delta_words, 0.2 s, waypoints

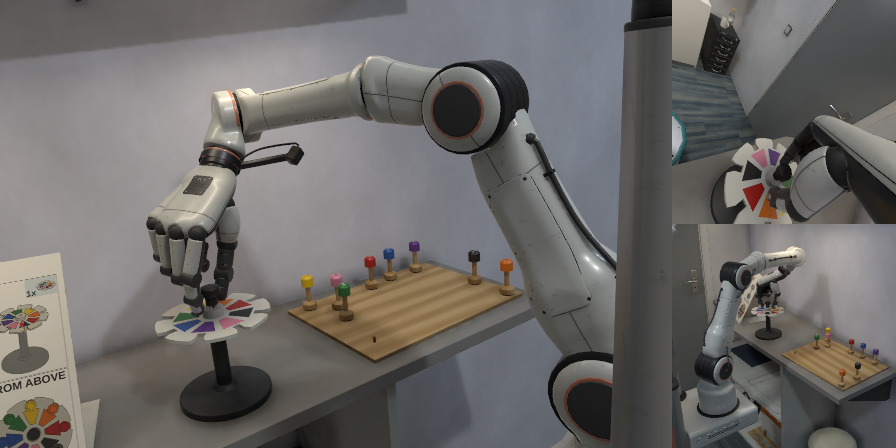R -221 299 777, -10 99 -1, -35 -5 -94, 22, tips 22 36 176, 22 97 178, 9 62 97, -14 59 87, -31 56 80. Base. Camera 469, -2 26 97, 100 10 0

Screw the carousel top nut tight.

R right 0 tipright 1 close 1t500500500i499501500m499500507r500498506l501500503 B500500500
